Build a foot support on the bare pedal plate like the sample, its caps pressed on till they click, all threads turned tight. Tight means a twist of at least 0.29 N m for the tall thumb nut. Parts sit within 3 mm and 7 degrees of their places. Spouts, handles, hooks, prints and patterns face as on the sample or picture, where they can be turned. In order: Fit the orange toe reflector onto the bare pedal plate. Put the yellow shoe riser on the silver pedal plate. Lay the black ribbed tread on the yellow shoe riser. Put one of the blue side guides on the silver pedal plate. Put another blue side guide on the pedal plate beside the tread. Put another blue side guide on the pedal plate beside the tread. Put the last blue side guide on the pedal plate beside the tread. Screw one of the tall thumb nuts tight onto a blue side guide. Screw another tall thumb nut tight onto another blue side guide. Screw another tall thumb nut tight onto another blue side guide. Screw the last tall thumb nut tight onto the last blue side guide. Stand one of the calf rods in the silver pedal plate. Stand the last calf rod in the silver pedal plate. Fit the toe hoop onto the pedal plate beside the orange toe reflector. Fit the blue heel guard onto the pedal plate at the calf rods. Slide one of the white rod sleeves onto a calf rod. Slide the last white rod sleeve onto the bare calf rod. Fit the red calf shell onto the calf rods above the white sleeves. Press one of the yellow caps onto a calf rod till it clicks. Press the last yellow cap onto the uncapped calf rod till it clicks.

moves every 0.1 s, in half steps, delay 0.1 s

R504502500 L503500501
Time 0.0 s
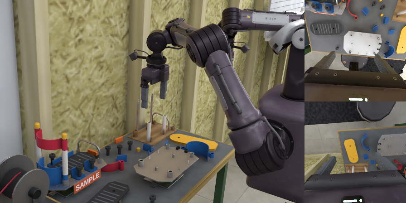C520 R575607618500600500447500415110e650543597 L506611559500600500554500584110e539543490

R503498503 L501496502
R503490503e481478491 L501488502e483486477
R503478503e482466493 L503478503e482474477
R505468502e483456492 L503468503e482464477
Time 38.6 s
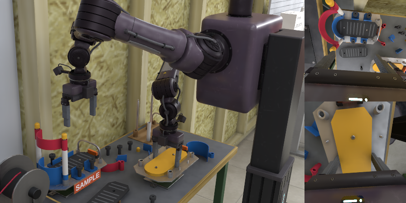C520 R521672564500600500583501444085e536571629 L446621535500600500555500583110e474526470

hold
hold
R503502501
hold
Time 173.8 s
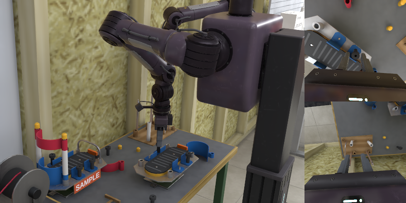C520 R523621657500600500445500416031e598533665 L514661583500600500499500600032e478543543

L489456505498468501517
L478472509498444501500
L469494513500424500500
L463510516500414500500
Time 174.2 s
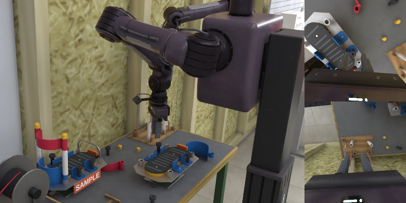C520 R523621657500600500445500416031e598533665 L510655585500600500467500595033e476541540

L463516516500410500500
L463520516500408500500
L463520516500408500500e488532481
L464518518500408500500e488530481
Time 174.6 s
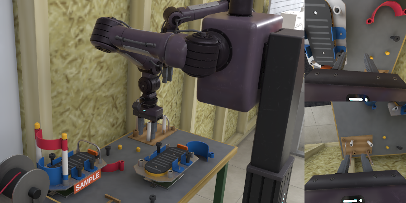C520 R523621657500600500445500416031e598533665 L501658588500600500415500552049e472548535

L462518518499410503500e491540484
L461518517499410503500e492544486
L463518516500408500500e492540482
L462518514500408500500e496536485
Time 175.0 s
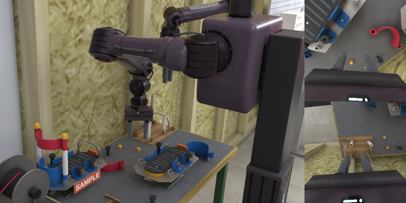C520 R523621657500600500445500416031e598533665 L492662592500600500401500485049e471555533

Re467498499 L462518514501408502500e499534492
L463518516501410502500
L464518518500410500500
L462518518500408500500
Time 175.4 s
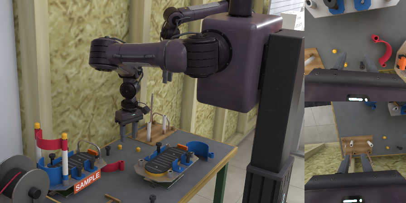C520 R523621657500600500445500416031e598534665 L482666595500600500434500425049e470562531

L463520516500408500500
L463518516499408503500
L462516514499410503500
L465516515500410500500
